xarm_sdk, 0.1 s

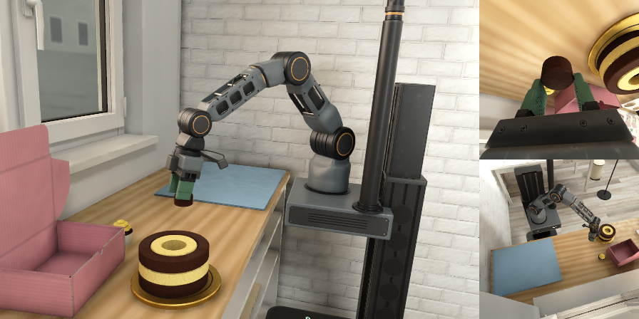R 445 401 151, 15 13 -98, -66 75 0, 47. Base. Camera 85 1306 475, 21 -95 -23, -97 -23 5
arm.set_servo_cartesian([444.8, 401.2, 150.8, -179.8, 11.3, -138.3])
arm.set_gripper_position(425)
base.move(0.0, 0.0, 0.0)

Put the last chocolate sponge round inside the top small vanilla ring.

arm.set_servo_cartesian([428.0, 456.2, 154.4, -179.7, 11.3, -132.8])
arm.set_gripper_position(424)
